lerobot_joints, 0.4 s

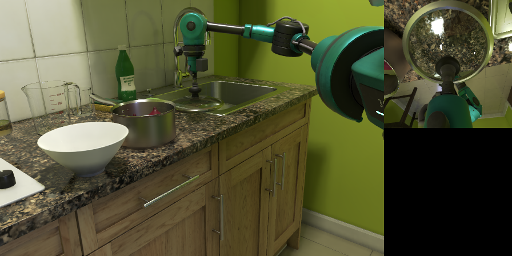R joints 2 101 29 70 -82 98 31, 380 -525 114, 0 0 -100, -72 -70 0, 0. Torso joints 407. Camera 445 479 323, -5 -95 -32, -100 6 -3
{"j1.pos": 1.7, "j2.pos": 100.7, "j3.pos": 28.6, "j4.pos": 69.9, "j5.pos": -82.3, "j6.pos": 98.2, "j7.pos": 30.9, "grip.pos": 0, "t1.pos": 407.2}

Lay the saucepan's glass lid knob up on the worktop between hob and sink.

{"j1.pos": -1.0, "j2.pos": 97.8, "j3.pos": 26.3, "j4.pos": 72.4, "j5.pos": -83.2, "j6.pos": 92.6, "j7.pos": 31.6, "grip.pos": 0, "t1.pos": 407.2}
